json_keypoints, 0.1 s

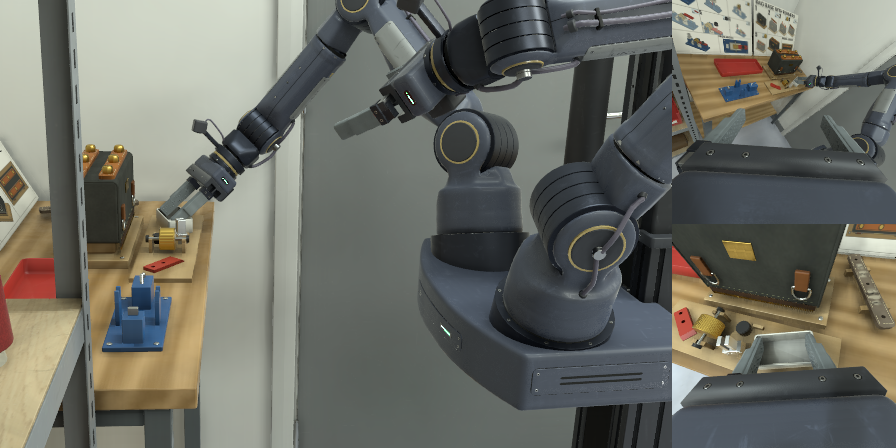R 547 -454 37, 74 20 -64, 26 -96 0, 60. L 318 143 354, 47 -76 -45, -66 -64 40, 110. Base. Camera 569 1213 551, -18 -93 -30, -98 18 3
{"right": {"points": [458.4, -478.7, 114.4, 536.3, -415.5, 37.3, 557.5, -493.0, 37.1]}, "left": {"points": [261.9, 233.7, 408.4, 275.2, 100.9, 379.9, 360.5, 184.3, 328.0]}, "base": [0.0, 0.0, 0.000]}

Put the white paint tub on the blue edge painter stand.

{"right": {"points": [458.0, -478.7, 124.8, 535.1, -412.5, 47.7, 558.0, -496.1, 47.5]}, "left": {"points": [261.9, 233.6, 408.3, 275.3, 100.8, 379.8, 360.6, 184.1, 328.0]}, "base": [0.1, 0.0, 0.000]}
